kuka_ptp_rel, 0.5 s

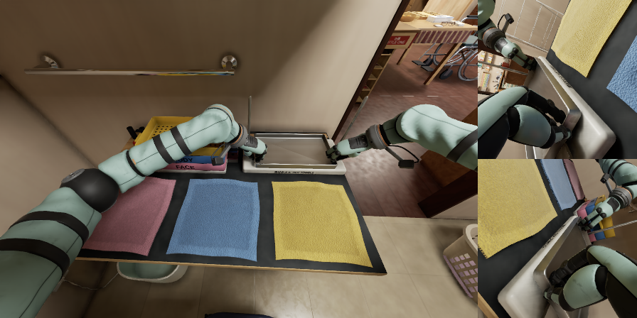R joints 75 75 -61 85 137 -62 -66, 614 -274 50, 34 1 -94, -2 100 0, 0, tips 13 34 104, 19 44 105, 5 45 105. L joints 79 34 -50 85 91 -70 -18, 610 -20 49, 34 -1 -94, -1 100 -1, 0, tips 14 -36 104, 20 -46 105, 2 -46 106. Torso joints 129. Base. Head 3 32. Camera 232 4 470, 66 5 -75, 5 -100 -2

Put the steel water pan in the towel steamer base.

R: GRIP(11.5)
R: SET_thumb({thumb_x 0.1, thumb_y -14.4, thumb_z 1.4})
R: SET_index({index_x 0.5, index_y 13.7, index_z 0.5})
R: SET_middle({middle_x 0.2, middle_y 12.6, middle_z 0.5})
L: PTP_REL {A1 0.04, A2 -0.05, A3 -0.03, A4 -0.04, A5 -0.03, A6 0.02, A7 0.02}
L: GRIP(11.6)
L: SET_thumb({thumb_x 0.2, thumb_y 15.5, thumb_z 1.6})
L: SET_index({index_x 0.3, index_y -12.8, index_z 1.4})
L: SET_middle({middle_x -0.4, middle_y -11.7, middle_z 1.3})
